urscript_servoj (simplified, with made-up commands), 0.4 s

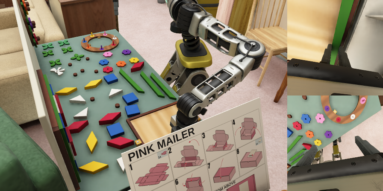R joints 100 50 -81 119 -75 102 -109, 360 -180 251, 0 0 -100, 0 -100 0, 110. L joints 99 126 -112 94 -96 76 -7, 125 630 43, 0 -1 -100, -39 92 -1, 20. Torso joints 402. Base. Camera 300 1133 731, -5 -76 -65, -100 7 0
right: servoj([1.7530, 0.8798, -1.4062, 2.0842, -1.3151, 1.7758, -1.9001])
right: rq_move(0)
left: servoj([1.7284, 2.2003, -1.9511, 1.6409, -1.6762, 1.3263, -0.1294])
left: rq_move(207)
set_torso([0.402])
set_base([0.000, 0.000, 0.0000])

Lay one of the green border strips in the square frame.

left: servoj([1.7342, 2.1907, -1.9875, 1.6258, -1.6770, 1.2945, -0.1320])
left: rq_move(254)
set_base([0.000, 0.000, -0.0001])
